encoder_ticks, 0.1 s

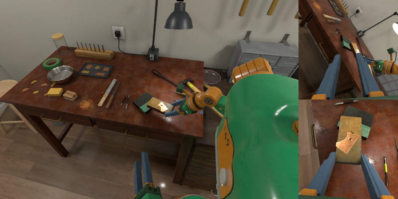R joints -40 -7 31 143 -165 64 -8, 261 -317 71, 59 -27 -76, -31 -95 9, 52. L joints -1 44 -32 127 -100 32 10, 311 -19 174, 34 -90 -27, -44 -40 80, 32. Torso joints 796. Camera 234 168 644, 17 -67 -73, -97 -23 -2
1591,1973,2400,3677,175,2773,1958,52,2039,2551,1679,3494,909,2411,2166,32,796

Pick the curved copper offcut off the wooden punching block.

1627,2027,2359,3676,200,2811,1919,42,1994,2516,1666,3427,1015,2364,2048,32,796
